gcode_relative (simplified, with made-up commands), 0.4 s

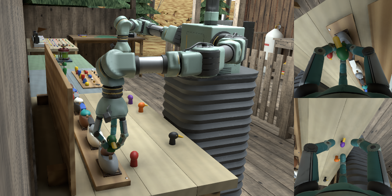R 340 -360 184, 0 0 -100, -99 13 0, 47, tips 0 -31 147, 27 16 147, -27 16 147. L 610 424 114, 1 0 -100, 99 11 1, 17, tips 0 17 146, 14 -8 146, -15 -8 146. Base. Camera 830 1241 507, -36 -89 -28, -93 36 4

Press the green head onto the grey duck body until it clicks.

T1 G91 G1 X0.0 Y0.0 Z0.0 A0.0 B0.0 C0.0 S47.4
T2 G91 G1 X0.3 Y-0.3 Z-0.5 A0.0 B0.0 C0.0 S2.0
